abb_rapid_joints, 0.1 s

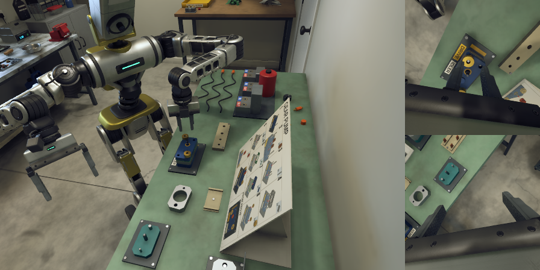R joints 54 78 -32 118 -103 91 37, 438 -371 1064, 47 -2 -88, -6 -100 0, 110. L joints 94 27 -92 114 -86 89 -126, 357 55 965, -1 1 -100, 54 84 0, 33. Torso joints 408. Base. Camera 994 -356 1558, -61 46 -65, 65 76 -6
T_ROB_R: MoveAbsJ [54.4,77.7,-32.1,118.1,-103.3,91.4,37.0], vmax, fine, tool0;
T_ROB_R: g_MoveTo 110.0;
T_ROB_L: MoveAbsJ [94.1,27.3,-91.9,114.2,-86.1,88.8,-126.1], vmax, fine, tool0;
T_ROB_L: g_MoveTo 32.8;
Set_torso [407.7];
Set_base [0.0,0.0,0.0];

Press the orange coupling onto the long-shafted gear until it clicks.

T_ROB_R: MoveAbsJ [54.4,77.6,-32.2,118.1,-103.4,91.4,37.0], vmax, fine, tool0;
T_ROB_L: MoveAbsJ [98.5,32.5,-90.3,111.6,-79.4,92.4,-118.1], vmax, fine, tool0;
